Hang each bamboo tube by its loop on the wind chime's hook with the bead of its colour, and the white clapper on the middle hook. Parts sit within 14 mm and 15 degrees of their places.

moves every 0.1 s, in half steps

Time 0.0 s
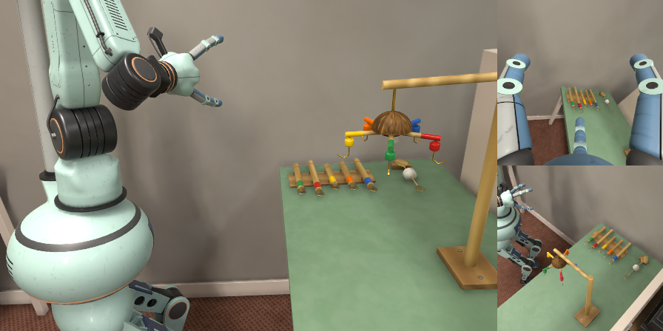C525 R467532467535511593593510464142t500418647i571541647m429541647e408466460

hold
B503501496
B509505487
B519510474
B528515461
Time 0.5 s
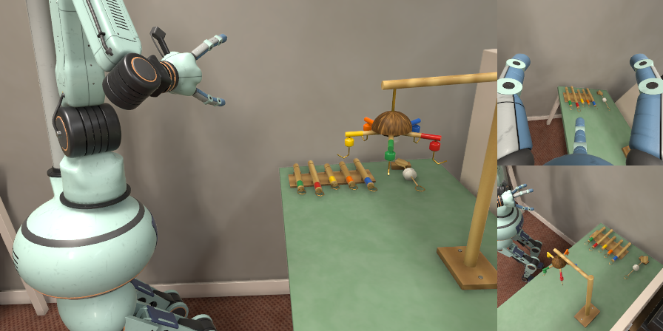C525 R470532468540511591591510459142t500418647i571541647m429541647e410466464

B536518449
B543521439
B549523431
B553525427
B554525426
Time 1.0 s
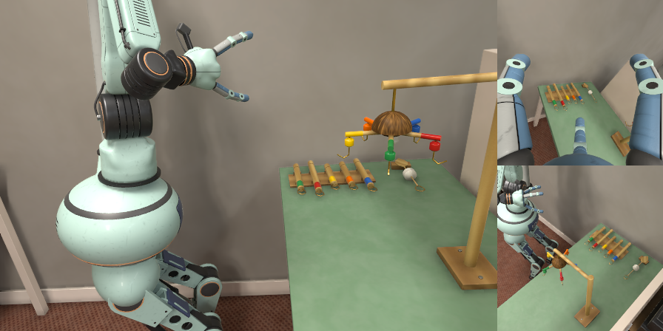C525 R486532475561511579578510438142t500418647i571541647m429541647e425466483

B555525424
B552524428
B548522434
B542520441
B535517450
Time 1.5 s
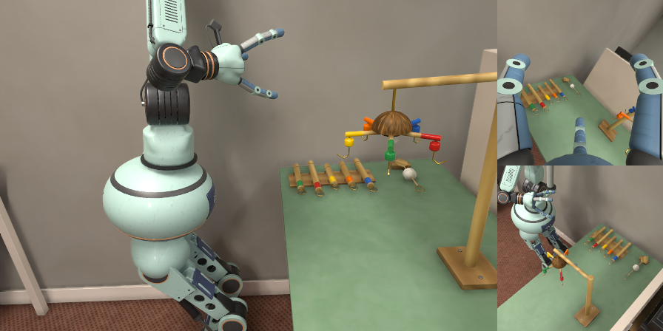C525 R505532477579511561560510421142t500418647i571541647m429541647e448466501

B528514460
B518509474
B509505486
hold
hold
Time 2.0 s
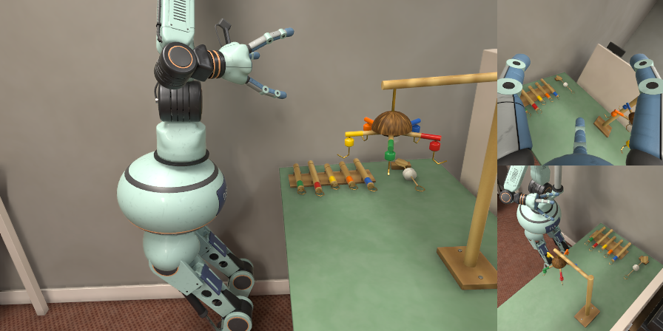C525 R509532476583511555554510417142t500418647i571541647m429541647e457466505

hold
hold
hold
hold
hold
R500504500
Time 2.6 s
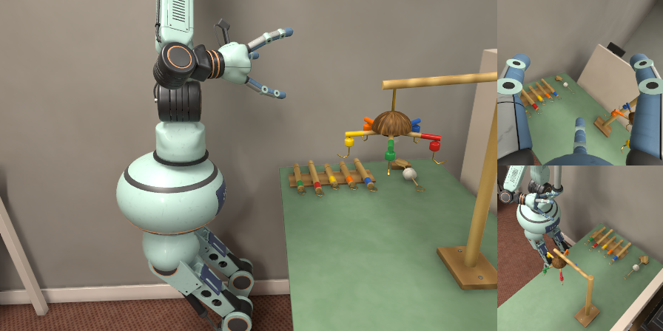C525 R509532476583511555554510417142t500418647i571541647m429541647e457466505

R500512500e501514501
R500524500e502528504
R497534500e502542507
R497542500500500500500e502544504
R500552500e504546496
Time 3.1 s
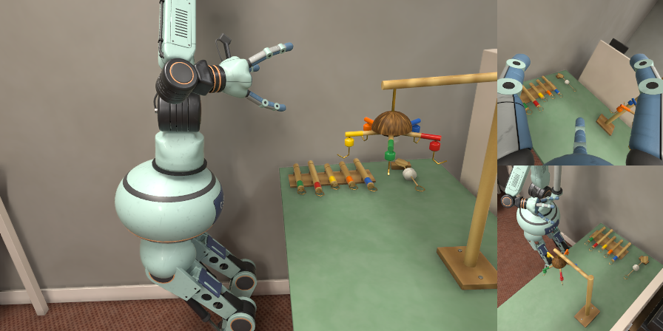C525 R509542476582511555554510417142t500418647i571541647m429541647e457474505

R501552499e504544493
R501546499e503542497
R500540500e501542501
R501540501e503540503
R501542501e504540498
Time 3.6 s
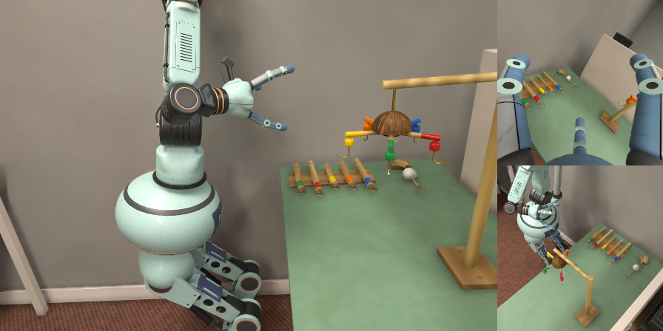C525 R509554476583511555554510417142t500418647i571541647m429541647e458486505

R500540500e504540498
R500540500e506540500
R500544500e506542500
R501542499e507542501
R503540500e509544502
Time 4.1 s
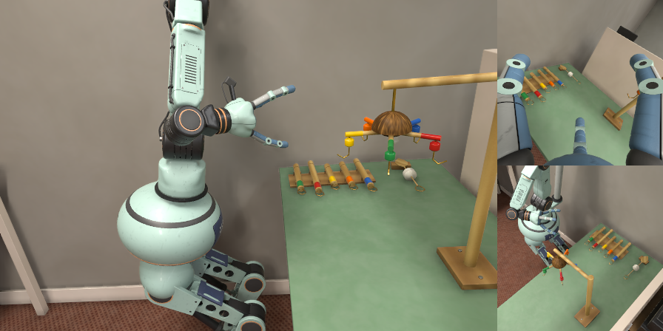C525 R510565476583511555554510417142t500418647i571541647m429541647e460497504

R501542501e509544502
R500542500e511544502
R500540500e511544502
R500540500e513544503
R500538500e513546506
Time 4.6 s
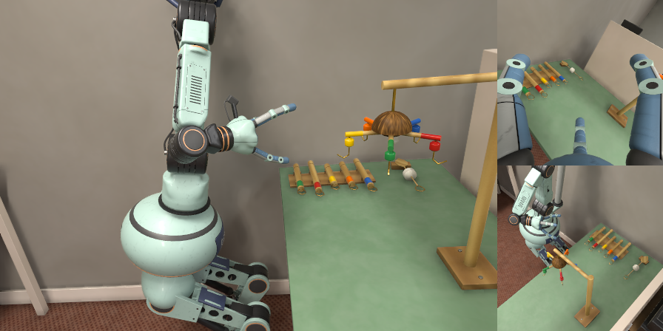C525 R510577476583511555554510417142t500418647i571541647m429541647e463509505

R500530500e514548515
R499518499e511536515
hold
hold
R500502500
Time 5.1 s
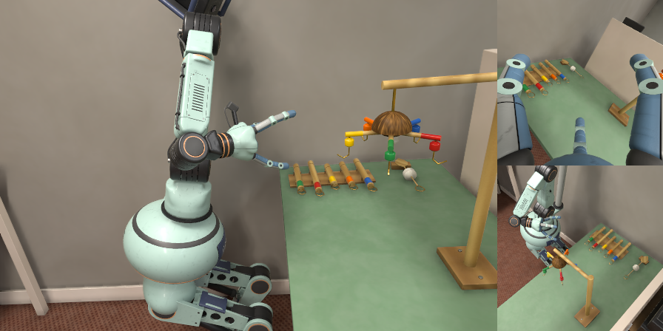C525 R509580476583511555554510417142t500418647i571541647m429541647e465516507

hold
hold
R509510505496496502500t500512500i490494500m510494500
R519520512493492505500
R532532521489488506500t500510499i491495499m509495499
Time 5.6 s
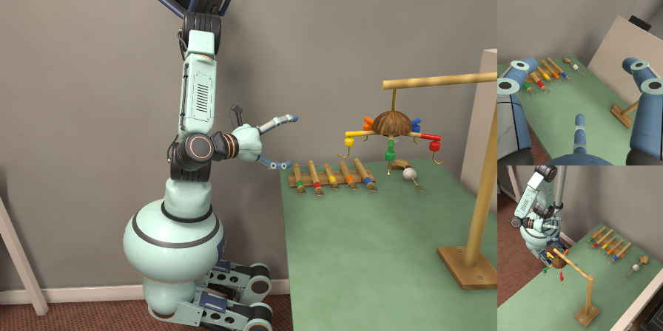C525 R512583478580515558558508419125t500429647i561535647m439535647e465516507

R541542529485484508500t500507499i491495499m509495499
R549550535481480512500t500506500i490495500m510495500
R555556541477478514500t500505500i490494500m510494500
R558556543475478513500t500506500i489494500m511494500
R558556546475478513500t500507500i490494500m510494500
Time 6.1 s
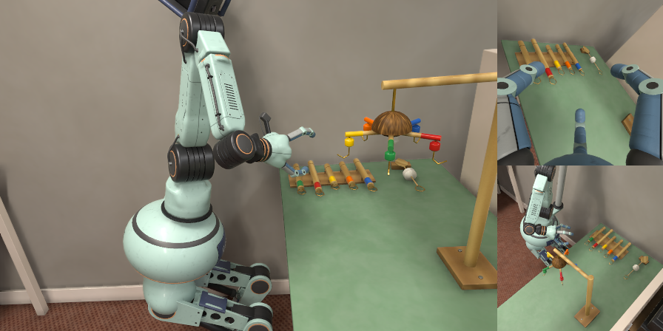C525 R526597489565535568572501431096t500439646i547527647m453527647e465516506

R555552549474478514500t500508500i490494500m510494500
R553550552474480514500t500509500i490494500m510494500
R550548555472480513500t500509500i490494500m510494500
R546546557472480513500t500509500i490494500m510494500
R540540560472484513500t500511500i491495500m509495500
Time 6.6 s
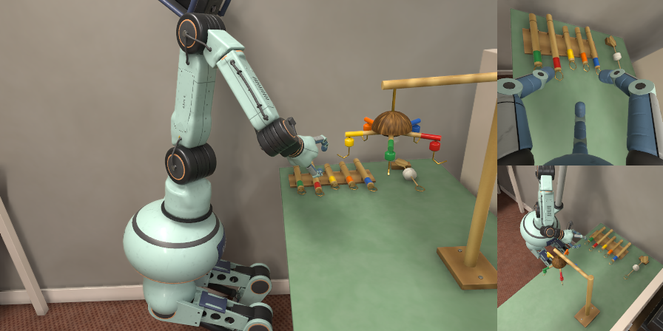C525 R539611504545558567585496447064t500453647i532518647m468518647e465516506

R538536566471484512500t500512500i496497500m504497500
R534532567469484510500t500512500i496498500m504498500
R528530571468484509500t500502500i496498499m504498499
R521526572468486506500t500511497i483490494m517490494
R513524576469486505500t500504499i496498499m504498499
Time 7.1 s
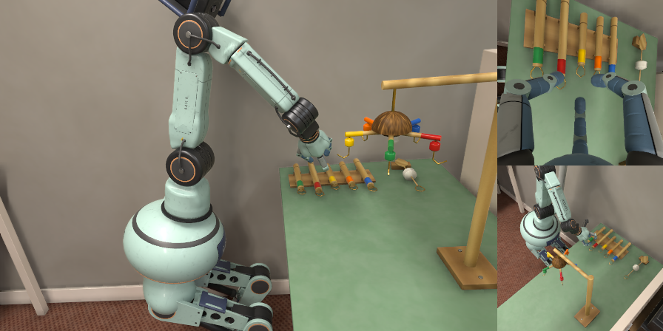C525 R545621523530580552592490463035t500468645i520511644m480511644e462515507

R505524576469486502500t500513496i488493495m512493495
R500524578467486501500t500499502i508505503m492505503
R496524577469486499500
R496526574473488497500
R495526565477488496500
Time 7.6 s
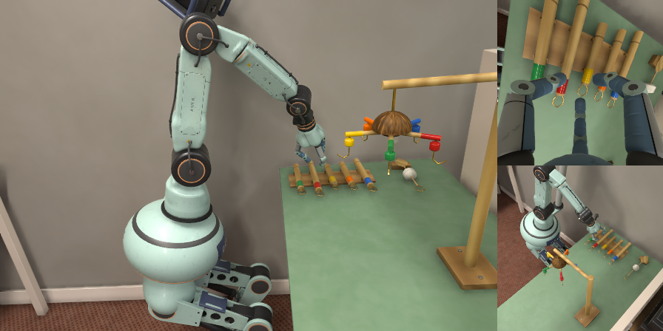C525 R545628542525592531596481479044t500469647i526515646m474515646e463516506

R494528561478488494500
R493534556480488496500
R496536550480488496500
R498532538483490495500
R499528528487492497500
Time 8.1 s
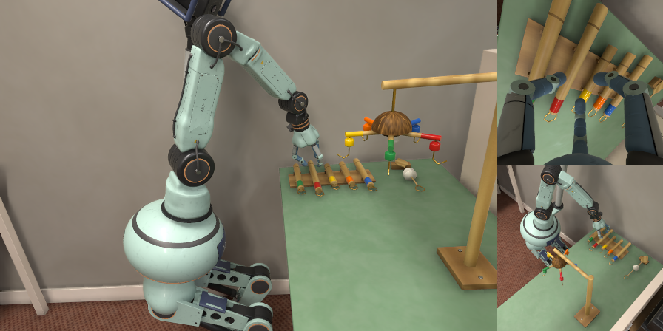C525 R544637555527595516596473493045t500469647i526515647m474515647e472518510

R500522518490494496500
R501516511494496498500
R499508504
hold
R500500500499500499500
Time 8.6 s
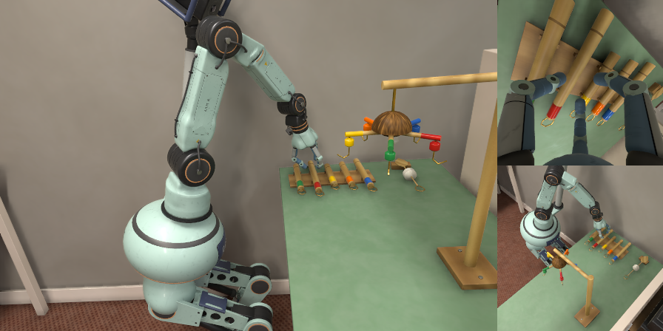C525 R544640557528595513596472497045t500469647i526515647m474515647e476519513

R500500500
hold
R501502499500500503500
R505514497492500512500
R511528496484502521500
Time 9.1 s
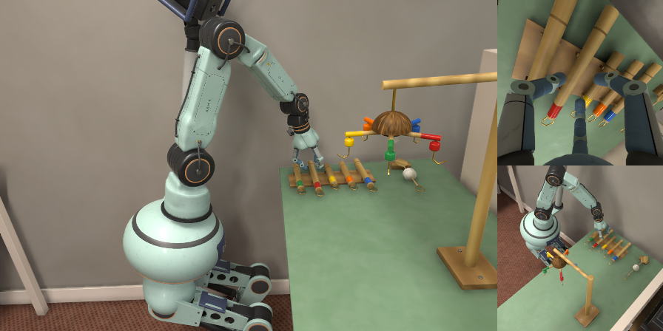C525 R545642556523597509597477498045t500469647i526515647m474515647e478520514

R513534498483502522500
R513534498484502518500
R508530497491502510500
R504526498t500505500i496498500m504498500
R503518500t500504499i496497499m504497499
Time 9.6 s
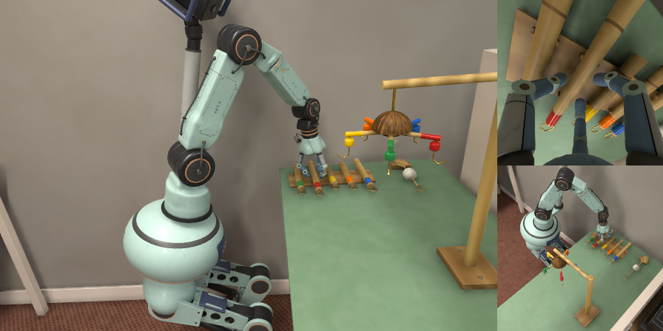C525 R547650555512599500599488498041t500471647i525515647m475515647e488526520

R501514501t500505500i496498500m504498500
R503508500t500505500i496498500m504497500
R501506499t500503499i497498499m503498499
Rt500507498i492495497m508495497
R500506500t500507497i492495496m508495496
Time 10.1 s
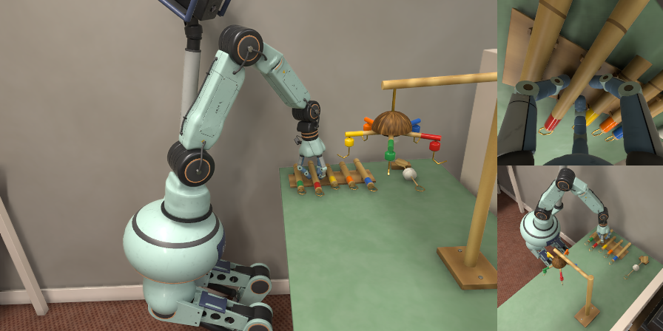C525 R547651556512599500599488498029t500475646i518511645m482511645e490527521

Rt500507498i494496498
Rt500507498m503496499
Ri498496499
Rt500507498i498495499
Rm502495499
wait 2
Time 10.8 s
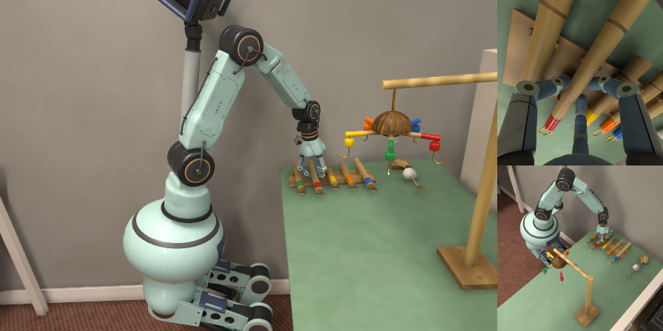C525 R547651556512599500599488498026t500476646i516511645m484511645e490527521

R503496500
R503488500t500508498i496496498m505496498
R500474500
R500460500
R500448500
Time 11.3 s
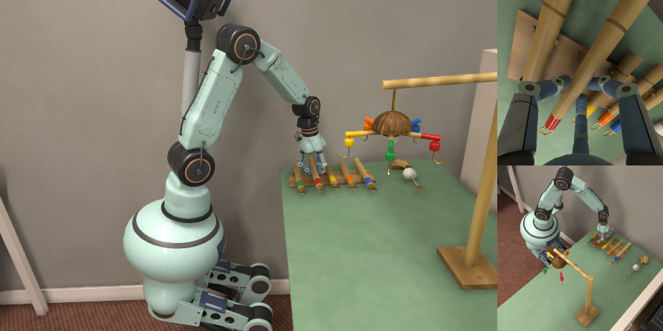C525 R547646555512599500599488498025t500477647i516511645m485511645e487525519

R500446500i496495498m502495498
R500466500
R500488500
hold
R500500500
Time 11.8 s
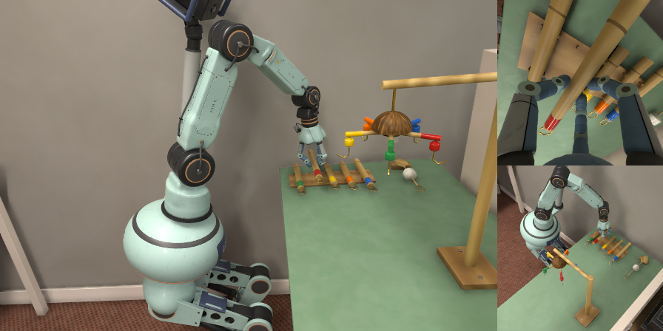C525 R547639555512599500599488498024t500476647i515511645m485511645e483523517

R500498497
R506498487499498499500
R512498471497494497500
R520496451494492495500
R526494435494490492500
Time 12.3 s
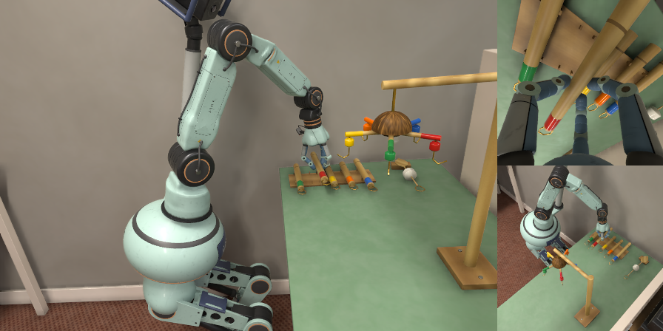C525 R550638547515599498599485503024t500476647i515511645m485511645e482522515

R532490419492486491500i498495498
R534488407491484489500
R532484400488482487500
R530482403488482487500t500508497m501495499
R528482402486482485500i497496498m503496498
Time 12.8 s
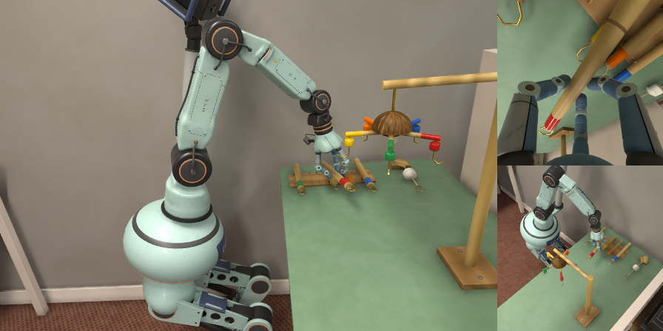C525 R559634522527596493595475520024t500476647i515511645m485511645e478520510

R528480402485482484500
R528478402485482484500
R525478402485482484500
R525478399483482483500
R525478399479482481500
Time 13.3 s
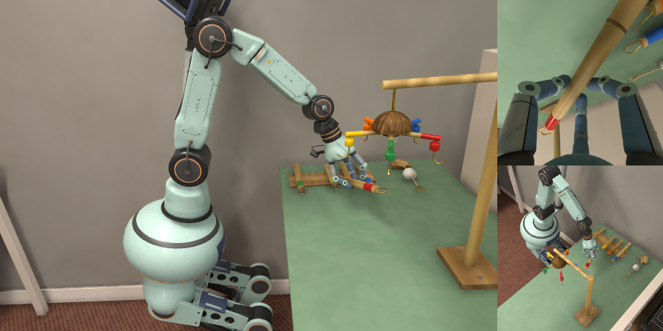C525 R567629495543589486585466540024t500476647i515511644m485511644e473518506

R524478401478482480500
R524478401478482480500
R525480399478484480500
R525482399475486480500
R524480401473486479500
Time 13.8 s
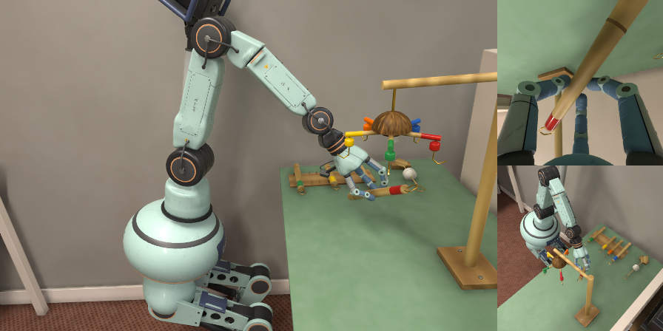C525 R574624469561576477570462560024t500476647i515511644m485511644e474519504

R525480402472486478500
R525480405470488479500
R526482408470490479500
R523484414469492478500
R523484416468492479500
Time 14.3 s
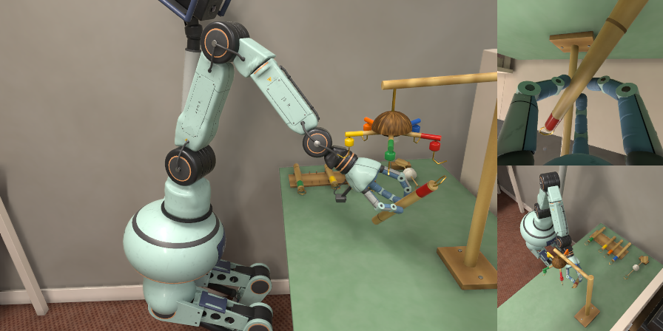C525 R582619445576555467556469577024t500476647i515511644m485511644e481522498

R525484421468494479500
R524486425468494479500
R521486428468496479500
R520484429468496479500
R514484433469496481500
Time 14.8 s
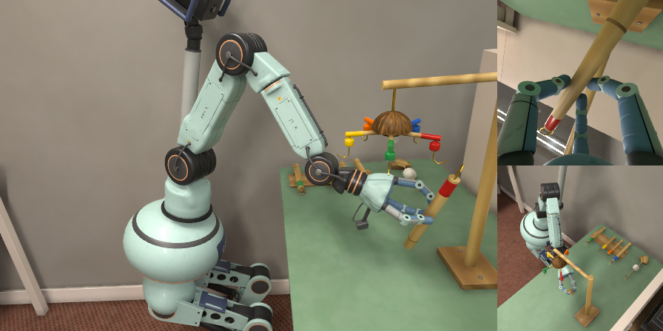C525 R588614424586529459547484587024t500476647i515511644m486511644e491528488

R510484437469498481500
R505486446472498480500
R502486456476498484500
R498490469484500488500
R497492482490500491500
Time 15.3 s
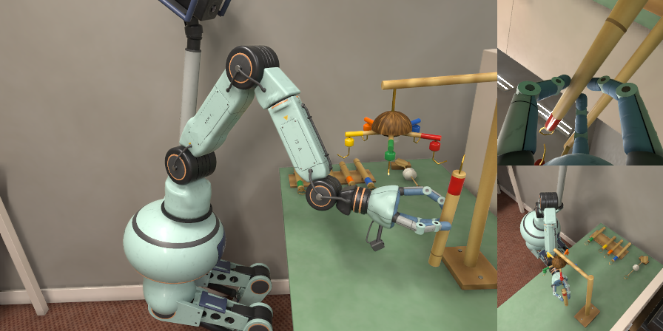C525 R589610412590508457544496590024t500476647i515511644m486511644e497535479

R498498490
R500498497499500499500
R500500500
hold
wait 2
R488502516503500500500
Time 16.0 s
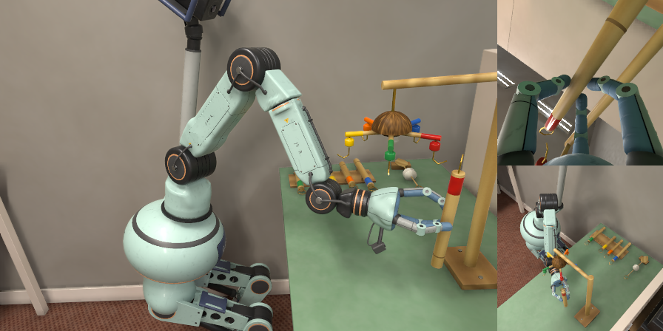C525 R589609411590506457543497590024t500476647i515511644m486511644e498536477

R478504531507500498500
R476502530
R479504521
R482508514
R488512511m502495499
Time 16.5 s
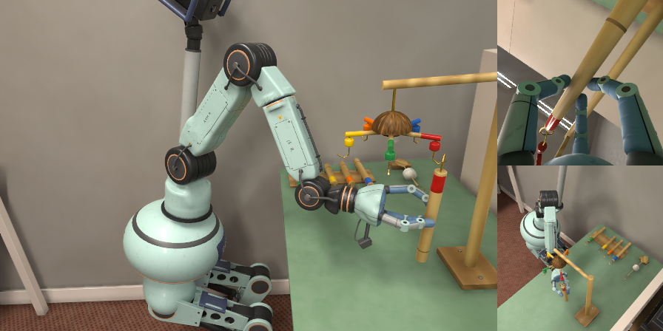C525 R583611418590507457544494590024t500476647i515511644m486511644e495534480

R493516507
R495520503
R497518500
R500512500
R500506500
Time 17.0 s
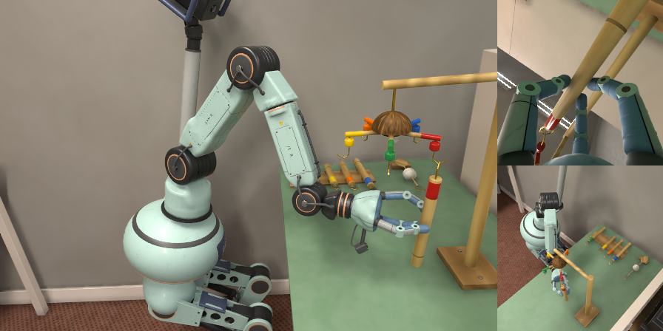C525 R582615419590507457543494590024t500476647i515511644m485511645e497536479

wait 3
Rt500504498i499498499m501497499
Rt500499500i499500500m501500500
Rt500498500i502501500m498501500
Rt500496500i504502500m496502500
Rt500493500i509504501m491504501
Rt500495499i509503501m490504501
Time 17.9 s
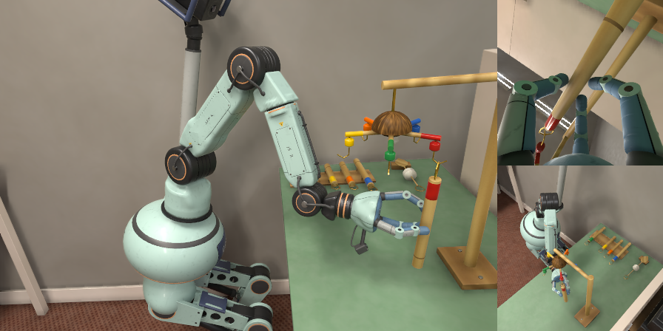C525 R582615419590507457543494590033t500471647i519513645m481513645e498536479

Rt500498500i507502502
Ri504501501m496501501
Rm498500501
hold
Ri501500500
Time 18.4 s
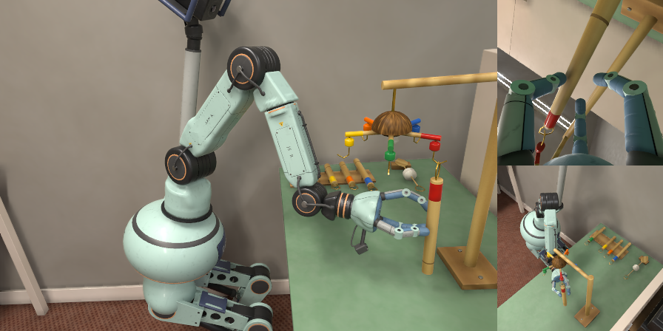C525 R582615419590507457543494590045t500469647i526515646m474516647e498536479

hold
hold
R490500505
R482498511
R475498516503500503500
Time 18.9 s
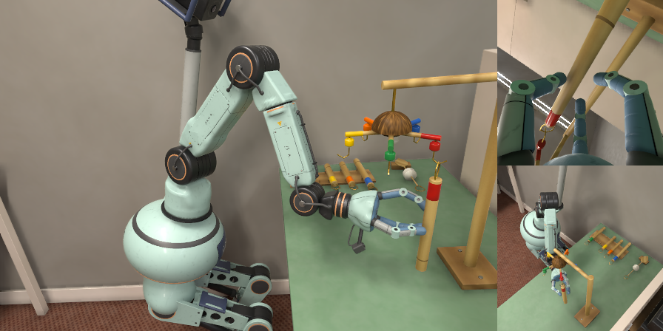C525 R580615420590507457543494590045t500469647i526515646m473516647e497535479

R471500520509500505500
R472502531518502510500
R474504541525502514500
R475506553529502515500
R474510562532502518500
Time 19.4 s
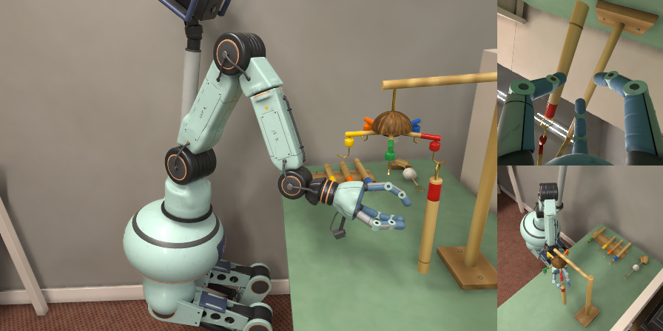C525 R573616429588523458546482587045t500469647i526515646m474516647e488527488

R474512568534504519500
R476514572534504519500
R476514575534502519500
R476516578534502519500
R475516582534504519500
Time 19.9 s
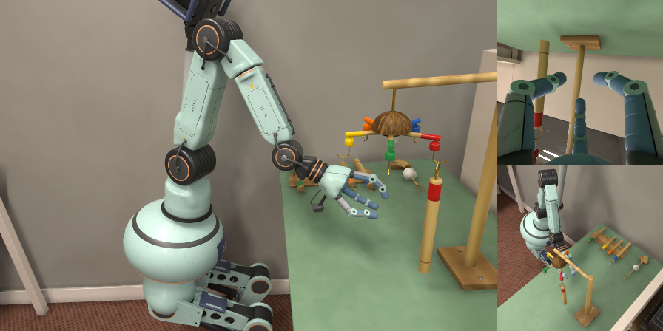C525 R565621449580549467553465577045t500469647i526515646m474516647e475519501

R477516584534504519500
R477516589534504519500
R477516592532506521500
R476516596532508521500
R473516599532508521500
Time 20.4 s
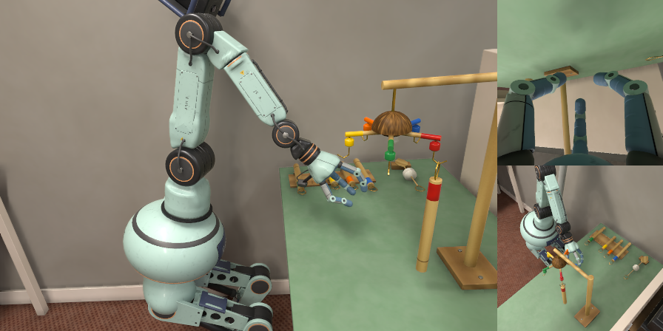C525 R558626474567571480565455561045t500469647i526515646m474516647e463515507

R473514599530508521500
R474516605528510520500
R472516607527512518500
R470516607525512517500
R468516608522512517500
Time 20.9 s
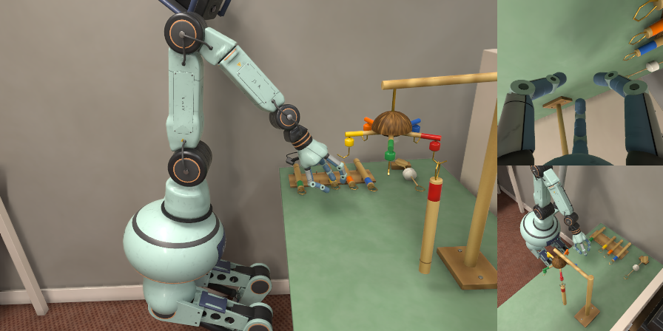C525 R549629500553585493579455542045t500469647i526515646m474516647e455514507

R467518607522512517500
R467518604522512517500
R465516606521512516500
R464516607521514516500
R464516604521514516500
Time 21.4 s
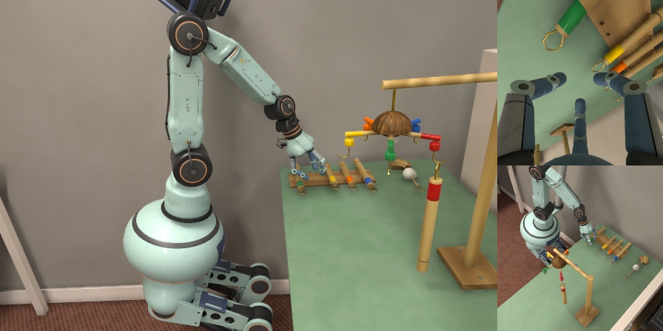C525 R539633527539592502589461523045t500469647i526515646m474516647e456514504

R465518603521516516500
R468520600519516514500
R471520590518516513500
R475520577516516512500
R483518555513512509500
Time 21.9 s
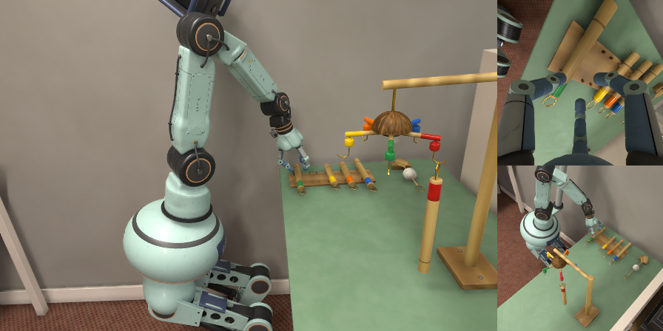C525 R530638552529595511596471502045t500469647i526515646m474516647e465516506

R491514532509508505500
R495508514
R498502506501502501500
hold
R501500501
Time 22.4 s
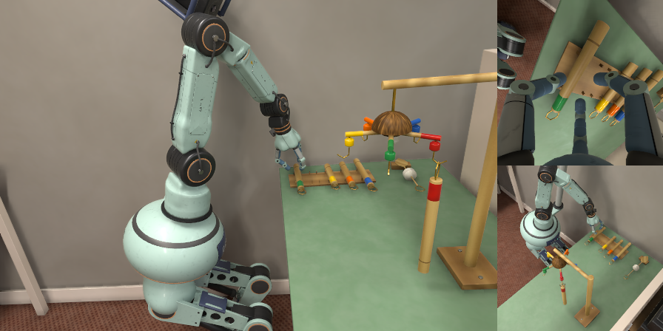C525 R529639556527595513596473497045t500469647i526515646m474516647e467517508

R503504500499500501500
R507514501492502509500
R514526502484502518500
R516534503481502521500
R513536501484502518500
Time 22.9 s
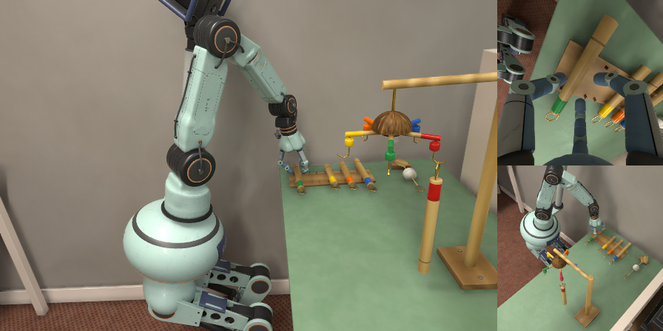C525 R531644556516599503599484498045t500469647i526515646m474516647e476520514

R508532499
R506526500497500503500t500505500i496498501m504497500
R503518500
R501514499t500506500i496498500m505497500
R501508499t500502499m502499499
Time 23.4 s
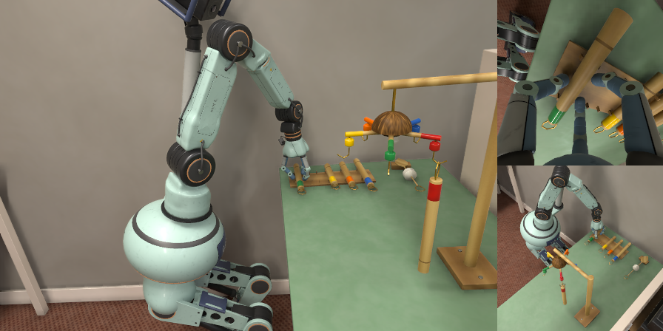C525 R532651556512599499599488498036t500474647i523513647m477513647e482523519

R500504500t500505498i493496497m507496497
R501504501t500508497i490494496m510494496
R501504501m508495497
Ri496496498m504496498
Ri498496499m502496499
